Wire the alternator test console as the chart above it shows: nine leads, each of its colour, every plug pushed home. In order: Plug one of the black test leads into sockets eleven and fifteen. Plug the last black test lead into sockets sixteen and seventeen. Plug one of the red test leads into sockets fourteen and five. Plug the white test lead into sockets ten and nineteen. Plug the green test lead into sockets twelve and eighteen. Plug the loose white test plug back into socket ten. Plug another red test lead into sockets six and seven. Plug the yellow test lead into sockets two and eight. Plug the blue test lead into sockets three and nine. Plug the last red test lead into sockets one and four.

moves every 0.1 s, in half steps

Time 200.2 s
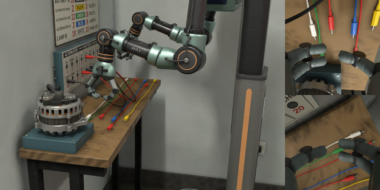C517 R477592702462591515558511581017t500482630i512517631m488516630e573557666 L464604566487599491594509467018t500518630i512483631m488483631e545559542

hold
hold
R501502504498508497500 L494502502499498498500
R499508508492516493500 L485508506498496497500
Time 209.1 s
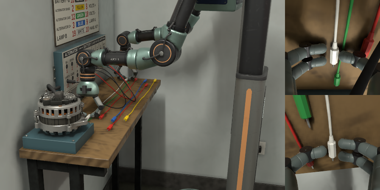C517 R481625717502599514404498529017t500482630i512517631m488516630e551546680 L450625573500599485598497479018t500518630i512483631m488483631e524555555

R503508500
hold
hold
R502500499t500504500i500496501m500496501 Lt500496500i500504500m500504500
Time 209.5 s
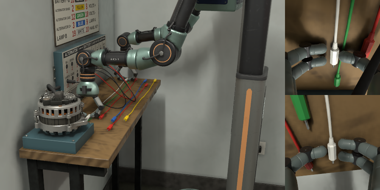C517 R481626717502599514404498529017t500482630i512517630m488516630e550546680 L450626573500599485598497479018t500518629i512483630m488483631e524555555

Rt500505500 Lt500495500i500505500m500505500
Rt500505500i500496501m500495500 Li500505500m500505500
Rt500501500i500495501m500495500 Lt500497500i500505500m500505500
Rt500500499i500499500m500498499 Lt500501500i500500501m500501500
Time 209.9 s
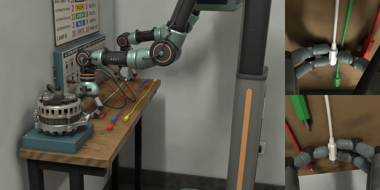C517 R481626717502599514404498529010t500486630i512513631m488513631e550546680 L450626573500599485598497479010t500515629i512488631m488488631e524555555

Rt500503496i500498498m500497497 L502502499t500498499i500502499m500503499
Rt500507495i500496497m500495496 Lt500494497i500505497m500505497
Rt500507496 Lt500492496i500506497m500506496
Ri500495498m500495498 Lm500506497
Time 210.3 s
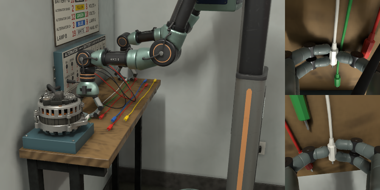C517 R481626717502599514404498529008t500487628i512512629m488512630e550546680 L450626573500599485598497478008t500514628i512489630m488489630e524555555

Lt500493497
hold
Rt500506497
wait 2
R506480495t500511494i500491496m500491495 L510482500t500489494i500509495m500510495
R517462490t500515491i500487494m500487493 L520464500t500484490i500513492m500513492
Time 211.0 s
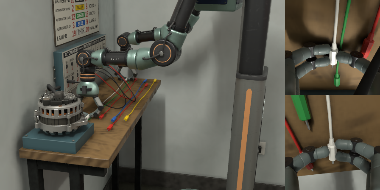C517 R481625717502599514404498529007t500487628i512512629m488512630e551546679 L450625573500599485598497479008t500514628i512489630m488489630e525555555

R541456485i500487493 L543456498t500484490m500514492
R566460479t500515491i500486493m500486493 L569458492t500483490i500514493
R583462474 L586460489m500515492
R587462474 L591460488t500484489
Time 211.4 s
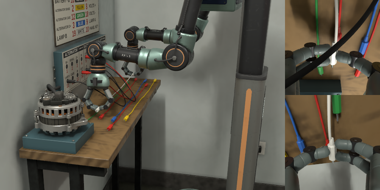C517 R493616713502599515404497529006t500488629i512511630m488511630e566554675 L463616572499599485598497478007t500513629i512490630m488489631e538559552

R587462474 L588462488
R584464476 L585464488
R578466478 L579468489
R567470481 L567472491
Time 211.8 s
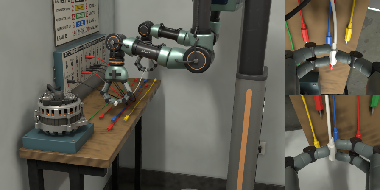C517 R510609708501599515404497529006t500488629i512511630m488511630e583558672 L480609569499599485598497478007t500513629i512490630m488489631e555559551

R550478483 L551478492
R532484489500500500500 L534484495
R507478490500492500500 L514486502503504500500
R489466488501482502500 L498484507504506502500
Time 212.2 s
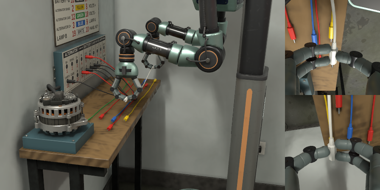C517 R517605705501599515404497527006t500488629i512511630m488511630e590559671 L488605569499599486597498477007t500513629i512490630m488489631e563558552

R475452486504474502500 L491480509505510504500
R470442482505468504500 L489476513507512502500
R467434479505464504500 L487470517508514504500
R467434479507462502500 L486468518509516506500
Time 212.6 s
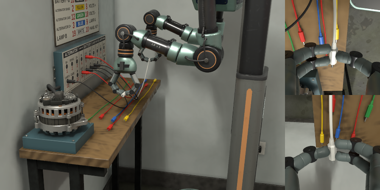C517 R511593702495598517400494505006t500488629i512511630m488511630e585559666 L485600572496599490595501470007t500513629i512490630m488489631e562558553

R467434482507462502500 L484466519510518507500
R467438482504462502500 L484464519512518506500
R465442483504462502500 L484464522512518506500
R467450485504462502500i500486491 L484464522510518507500
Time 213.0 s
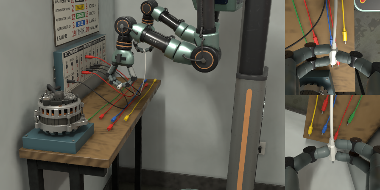C517 R503581698488598519403493477006t500488629i512511630m488511630e576558661 L481593576490600499590508458007t500513629i512490630m488489631e559559553

R466458488503462500500 L484464519510518507500
R466462490503462500500 L484464519512518506500
R464470492502462499500 L483464520511518505500
R465476493502462499500 L483464520509518506500
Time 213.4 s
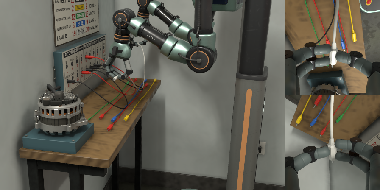C517 R496573696483597517413493451006t500488629i512511630m488511630e568556660 L477586581486599508584516447007t500513629i512490630m488489631e555559553

R464482494500462497500 L484464522510518507500
R463488497500462497500 L484462522510518507500
R464494499500462497500 L484462519512518506500
R464498499500462497500 L484464519512518506500
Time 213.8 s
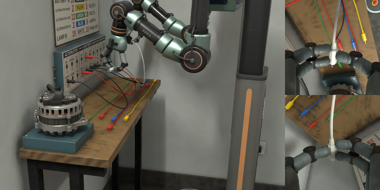C517 R487571696482598512430496429006t500488629i512511630m488511630e562554662 L473578585483597517575524438007t500513629i512490630m488489631e549559552

R463502500501462494500 L484466519512518506500
R462504503501462494500 L483464520510518507500
R462506503499462496500 L484466519509516506500
R465506503499462496500 L487468519509516506500
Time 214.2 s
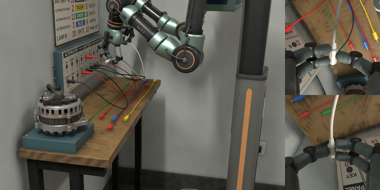C517 R480572696483598508449498414006t500488629i512511630m488511630e555551666 L470572589481595526567531432007t500513629i512490630m488489631e543559550

R464506502501462494500 L489472515508514504500
R463506500501464494500 L491474514508512504500
R460510502499472496500 L493480510507510502500
R455516506499478498500 L493484508505508504500
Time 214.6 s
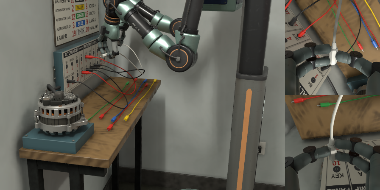C517 R471574696486599503475500403006t500488629i512511630m488511630e548547669 L467566593481593533558537428007t500513629i512490630m488489631e537559548

R456520507500488500500 L496488505504504502500
R463518507 L498490504503502500500i500514491m500515491
R481510504 L500494503501502502500
hold
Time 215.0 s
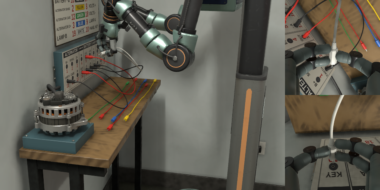C517 R463578697487599502480500402006t500488629i512511630m488511630e543543671 L466565594481592535556539427007t500513629i512490630m488489631e535558547

L504498499
hold
hold
R496498501501500504500
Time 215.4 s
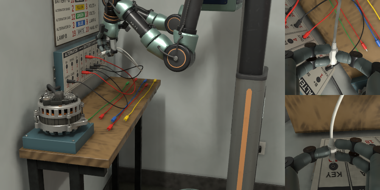C517 R463578697486599503480500402006t500488629i512511630m488511630e543543671 L466565594481592535555540427007t500513629i512490630m488489631e536558547

R491496501503498508500
R490500503
R490502503
R491502501
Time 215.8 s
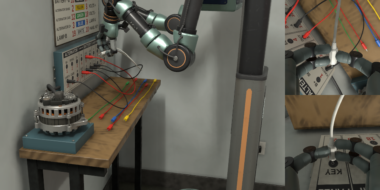C517 R461579698483598504481500402006t500488629i512511630m488511630e543543671 L466565594481592535556540427007t500513629i512490630m488489631e536558547

R491498501
hold
hold
hold
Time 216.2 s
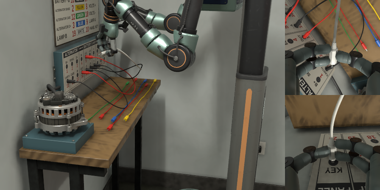C517 R460579698483598504481500402006t500488629i512511630m488511630e542542671 L466564594481592535555540427007t500513629i512490630m488489631e536558547

R491496501499500498500
R482496503
R476496505t500514492i500485490
R476496505
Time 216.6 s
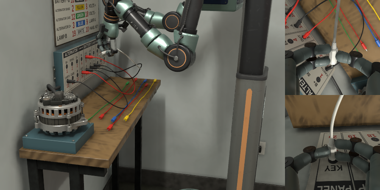C517 R458578699484599503481500402006t500488629i512511630m488511630e540540672 L466564594481592535555540427007t500513629i512490630m488489631e536558547

R478496504
R487498502
R496498501t500516489i500487493m500486492
R503498500
